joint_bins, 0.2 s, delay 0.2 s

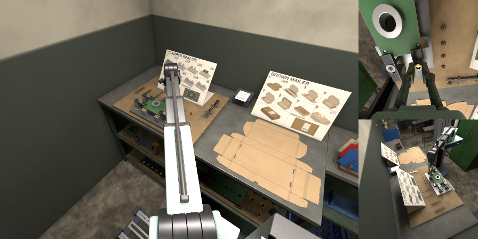R joints 51 96 130 130 0 -96 138, 504 -555 131, 0 0 -100, -15 -99 0, 16. Torso joints 658. Base. Camera 1 102 792, 41 -59 -70, -83 -56 0

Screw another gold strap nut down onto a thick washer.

128 128 128 128 128 128 141 70 128 128 128 128
